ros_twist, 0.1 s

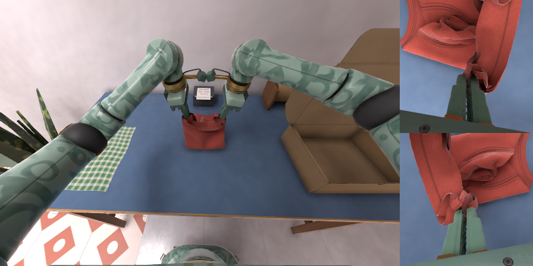R 562 -88 960, 10 18 -98, 99 -4 9, 4. L 568 50 959, 10 -18 -98, -99 4 -11, 4. Base. Head 0 49. Camera 177 0 1294, 66 0 -75, 0 -100 0

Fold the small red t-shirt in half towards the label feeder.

right_twist: {linear: {x: 0.045, y: -0.009, z: -0.016}, angular: {x: 0.00, y: -0.08, z: 0.00}}
right_gripper: {position: 0.003}
left_twist: {linear: {x: 0.045, y: -0.001, z: -0.016}, angular: {x: 0.00, y: 0.00, z: 0.00}}
left_gripper: {position: 0.002}
cmd_vel: {linear: {x: 0.000, y: 0.000}, angular: {z: 0.00}}
head: {pan: 0.00, tilt: 0.00}
